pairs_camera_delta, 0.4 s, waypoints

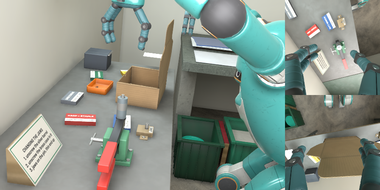R 178 -252 1280, -10 93 35, -23 32 -92, 126, tips 0 -75 146, 12 74 147, -12 74 147. L -48 -146 905, -10 93 36, 87 26 -42, 79, tips 0 52 146, 12 -44 147, -12 -44 147. Base. Camera 480, 10 -93 -35

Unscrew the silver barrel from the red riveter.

R: position x=+0 y=+0 z=+0 | L: position x=-1 y=+34 z=-9 rotation rx=-5.2 ry=+47.1 rz=+18.0 grip=-28 thumb thumb_x=+0 thumb_y=-14 thumb_z=+0 index index_x=+0 index_y=+16 index_z=+0 middle middle_x=+0 middle_y=+16 middle_z=+0 | base forward=+0 left=+0 turn_left=+0.0
